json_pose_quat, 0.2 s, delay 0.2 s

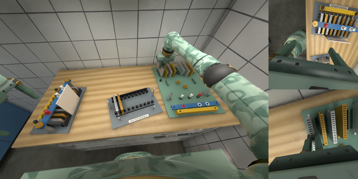R 674 -261 89, 18 0 -98, 0 -100 0, 11. L 302 343 248, 1 0 -100, 98 -18 1, 110. Base. Camera 152 -7 517, 61 -6 -79, -10 -100 0
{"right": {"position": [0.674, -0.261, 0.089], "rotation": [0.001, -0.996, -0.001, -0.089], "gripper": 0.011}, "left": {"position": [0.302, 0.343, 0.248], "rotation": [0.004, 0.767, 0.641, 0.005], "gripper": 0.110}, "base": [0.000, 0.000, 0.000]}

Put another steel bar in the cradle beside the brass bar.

{"right": {"position": [0.634, -0.212, 0.126], "rotation": [0.018, -0.978, -0.189, -0.087], "gripper": 0.000}, "left": {"position": [0.301, 0.343, 0.248]}}
